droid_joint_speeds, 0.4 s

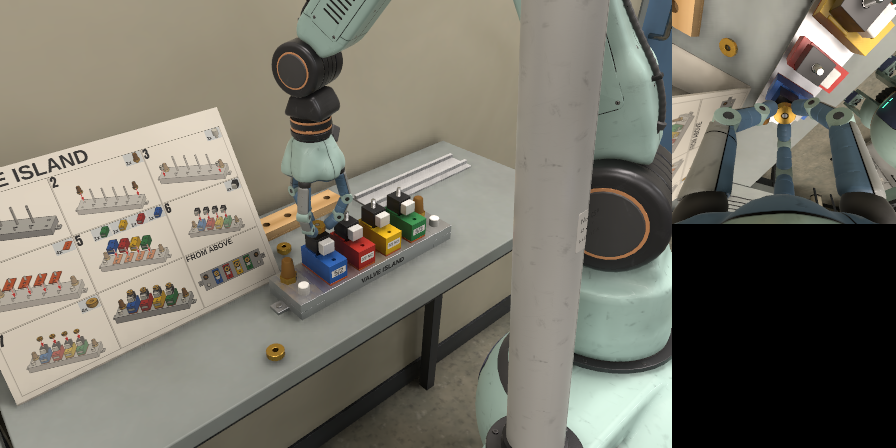R joints -18 12 122 -3 39 -162, 361 122 118, 0 0 -100, -100 -5 0, 20, tips 0 -17 146, 16 9 146, -16 10 146. Torso joints 280. Base. Camera -241 555 586, 66 -52 -54, -63 -77 -3

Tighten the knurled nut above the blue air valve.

[0.00, -0.01, 0.01, 0.00, -0.01, 1.97, 0.97, 0.000, 0.003, -0.001, 0.000, 0.000, 0.000, 0.001, -0.001, 0.000, 0.000, 0.000, 0.000, 0.000]
